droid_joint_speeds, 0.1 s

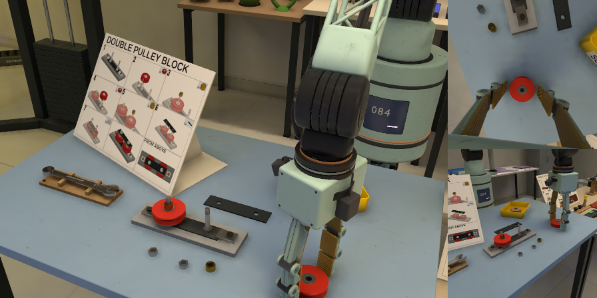R joints 2 55 81 0 44 -69, 944 -28 26, 0 0 -100, -92 38 0, 90. Torso joints 152. Camera 1529 75 635, -78 -36 -52, -42 91 0

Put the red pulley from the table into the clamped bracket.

[0.00, 0.01, -0.02, 0.00, 0.03, 0.00, 0.64, 0.000]
